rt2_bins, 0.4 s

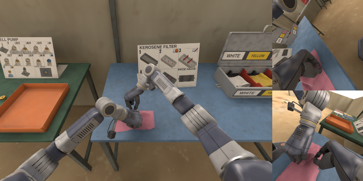R 511 19 62, -34 -4 -94, -13 99 0, 0, tips 14 36 125, 17 49 125, 6 45 63, -11 43 56, -22 42 51. L 435 9 16, 18 1 -98, -1 100 1, 0, tips 15 -38 125, 16 -58 126, 6 -43 74, -10 -40 66, -21 -39 59. Base. Head 0 45. Camera 115 0 616, 70 0 -71, 0 -100 0

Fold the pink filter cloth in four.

0 128 128 128 128 128 128 255 128 128 128 128 128 128 128 128 128 128 128 128 128 128 128 128 127 128 128 128 128 255 128 124 129 128 127 128 128 128 128 128 128 128 128 128 128 128 128 128 128 128
